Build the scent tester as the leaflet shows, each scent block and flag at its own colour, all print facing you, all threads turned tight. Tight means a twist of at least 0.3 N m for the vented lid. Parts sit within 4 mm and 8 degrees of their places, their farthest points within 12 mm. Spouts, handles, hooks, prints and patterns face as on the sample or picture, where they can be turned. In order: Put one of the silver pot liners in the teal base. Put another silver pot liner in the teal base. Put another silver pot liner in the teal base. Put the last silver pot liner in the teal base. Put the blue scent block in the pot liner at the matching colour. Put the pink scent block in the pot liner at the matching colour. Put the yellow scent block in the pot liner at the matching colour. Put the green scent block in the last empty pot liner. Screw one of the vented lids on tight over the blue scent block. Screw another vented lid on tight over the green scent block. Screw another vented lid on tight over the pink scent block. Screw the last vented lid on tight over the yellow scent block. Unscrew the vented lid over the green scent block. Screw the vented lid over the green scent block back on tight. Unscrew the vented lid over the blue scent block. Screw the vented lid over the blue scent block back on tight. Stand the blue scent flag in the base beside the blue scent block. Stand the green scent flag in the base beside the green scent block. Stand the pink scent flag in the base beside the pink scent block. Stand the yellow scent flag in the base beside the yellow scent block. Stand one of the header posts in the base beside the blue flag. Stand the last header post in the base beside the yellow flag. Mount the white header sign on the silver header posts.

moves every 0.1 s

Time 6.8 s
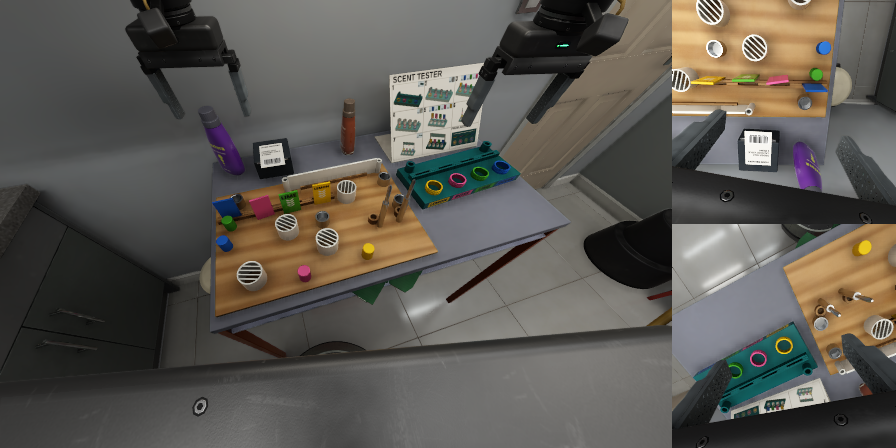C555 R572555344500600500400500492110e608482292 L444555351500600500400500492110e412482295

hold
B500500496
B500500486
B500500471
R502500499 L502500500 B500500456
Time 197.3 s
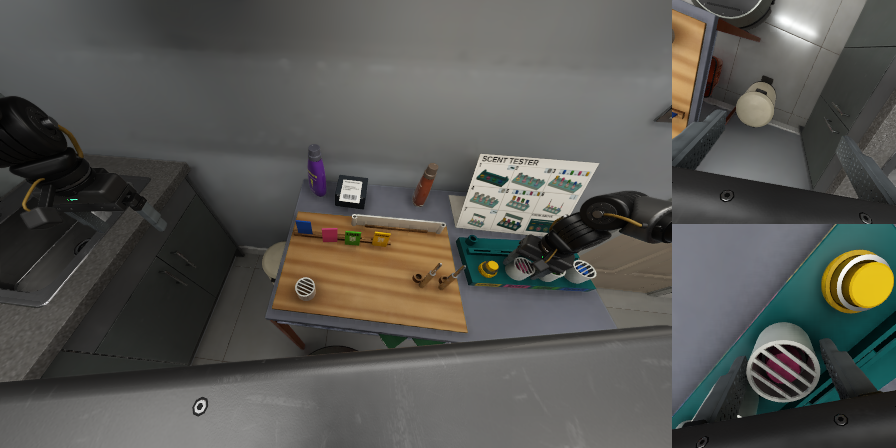C555 R644666322500600500422500563070e653562273 L395596315500600500400500497110e357512270

hold
R500497500
R499487499
R499476500
R497470500
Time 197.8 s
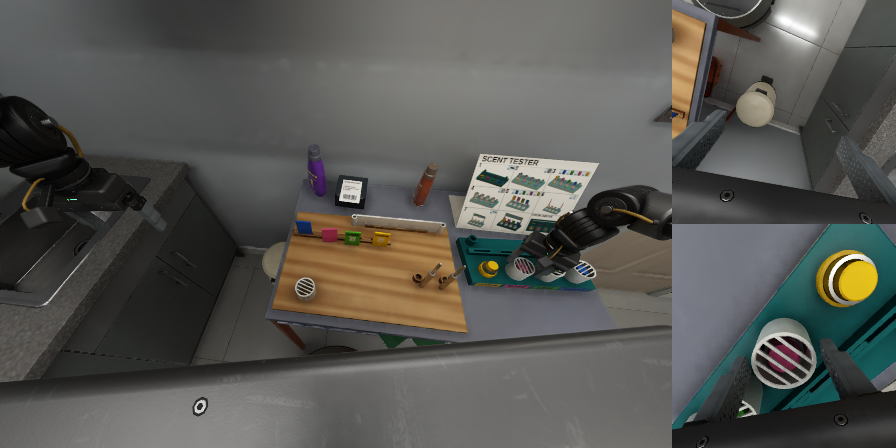C555 R644659322500600500424500565070e654560272 L395596315500600500400500497110e357512271

R491470501500498500503
R478473502500493500500
R463476503500488500500e499493507
R451481504500484500500e495495517
R445486504500482500500
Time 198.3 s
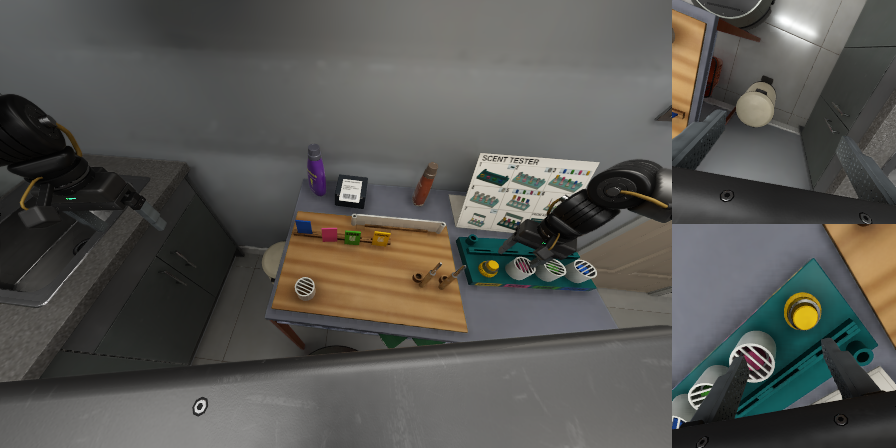C555 R628647324501600501413500550073e654555273 L395596315500600500400500497110e357512271

R442491503499481501500
R442494502499481501500
R442497501500481500500e482503537
R441498500500480500500e478495542
R441500499500480500500e472489547
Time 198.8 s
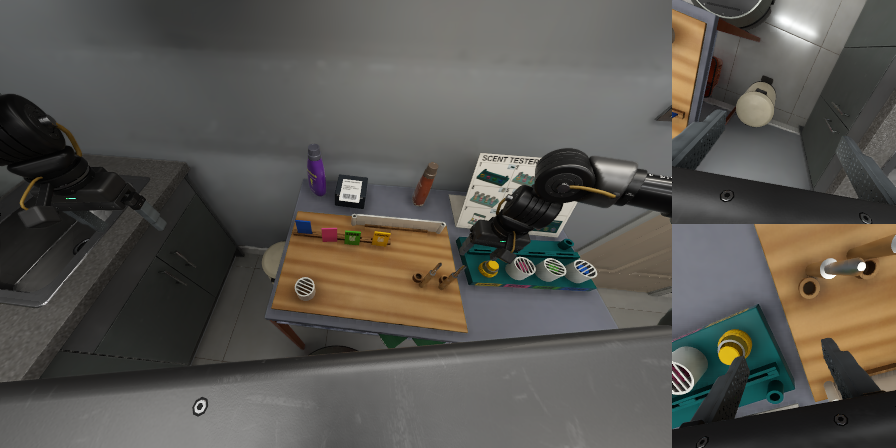C555 R598644324500600501402500517073e646556290 L395596315500600500400500497110e356512270

R441500498499481500500e468488548
R442501496499481501500e463489547
R441502496500481501500e456494547
R442504495500481500500e453501545
R441504494500481500500e450506542
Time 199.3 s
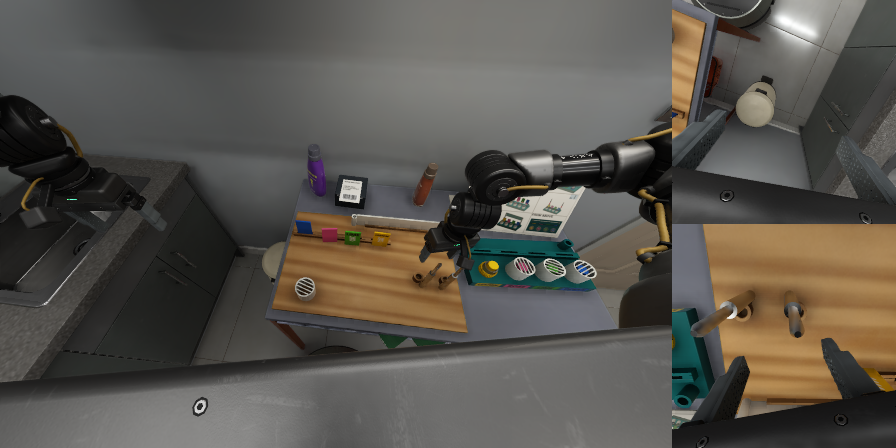C555 R569646322501600500401501484073e626552314 L395596315500600500400500497110e356512270

R441505494500481501500e443502539
R442505494500482501500e439495536
R443506493500483500500e438498532
R443506492500484500500e436506525
R443507491500485500500e437509520
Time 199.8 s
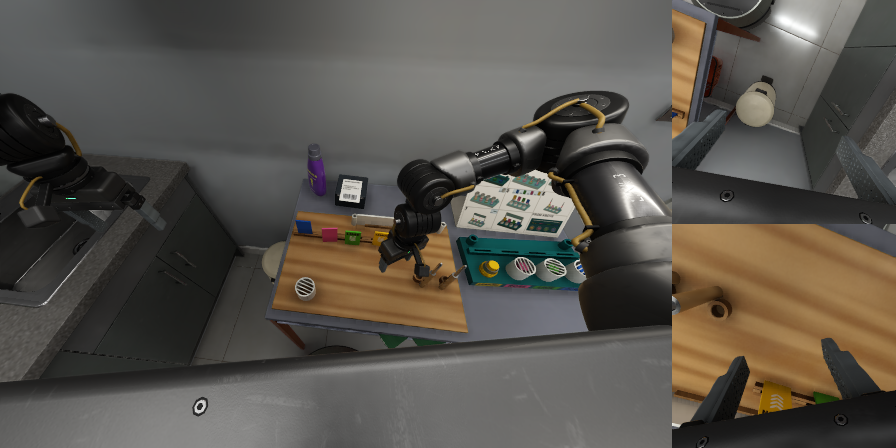C555 R539649319500600501411501455073e595553332 L395596315500600500400500497110e357512270

R443507491499485500500
R442508491500486501500
R443508491500487501500
R443509490500487500500
R443509490500487500500e440507498
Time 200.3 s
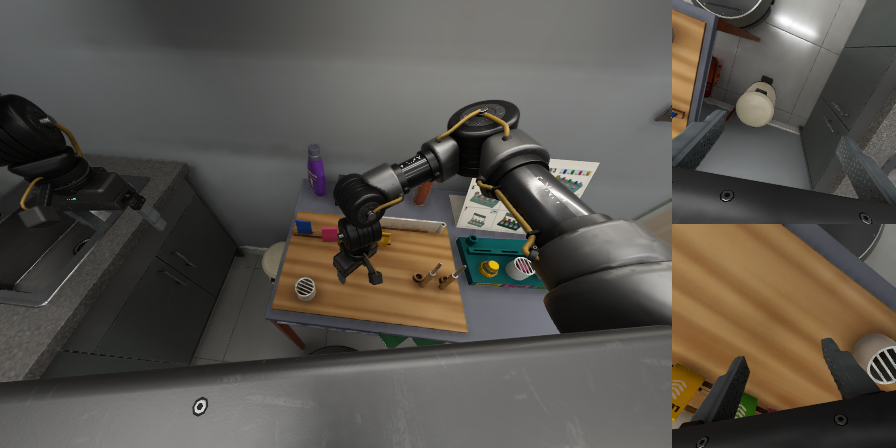C555 R510653314501600500425500434073e563559336 L395596315500600500400500497110e357512270

R444509489500487500500
R444510490500488501500
R444511489500489501500
R448512489500490500500
R459511492501492500500
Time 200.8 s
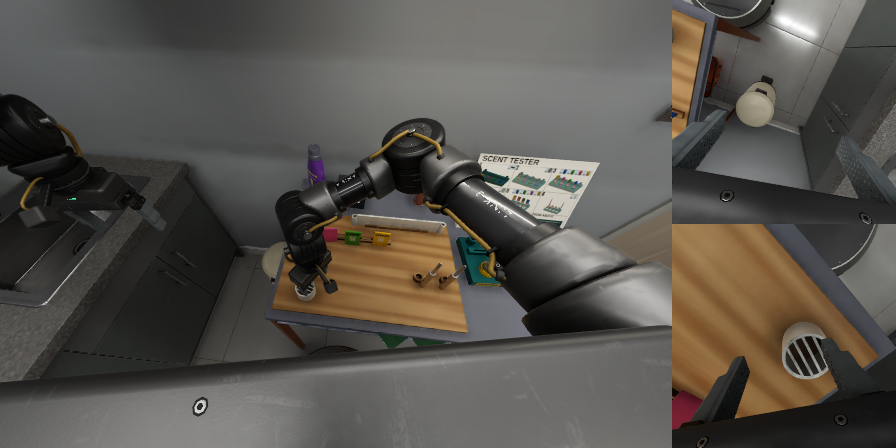C555 R482658309501600499439500421073e535563331 L395596315500600500400500497110e357512270

R471510495501495501500
R486506498
Re494497498
hold
R501499500500500500500
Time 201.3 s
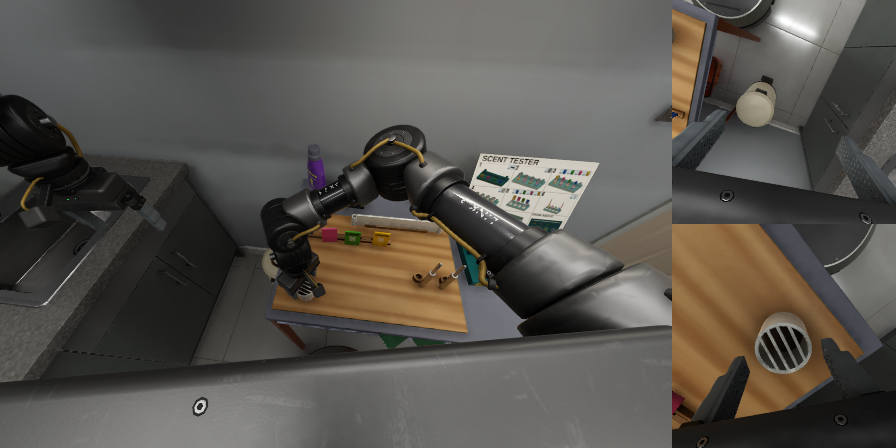C555 R476661308500600500441500419073e527565328 L395596315500600500400500497110e356512270

hold
hold
R501510500
R501519500
R501523500
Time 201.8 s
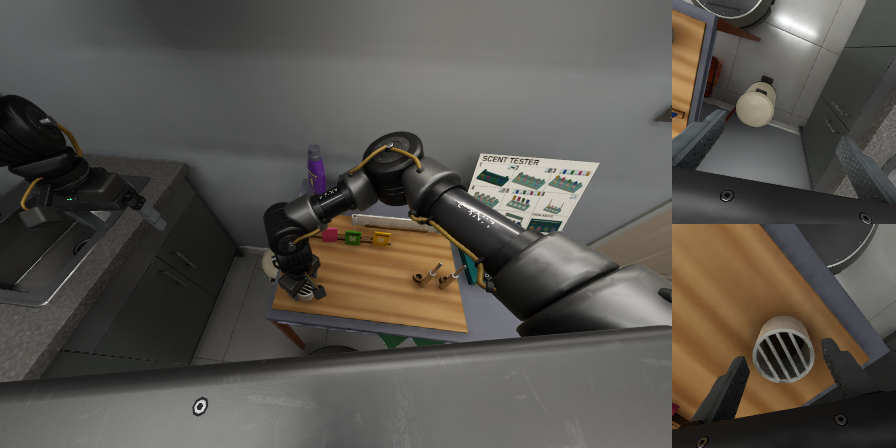C555 R477666308500600500441500419073e527567327 L395596315500600500400500497110e357512270

R500518500500500500460
R501512500500500500460
R500504500500500500460
hold
R500499500500500500460
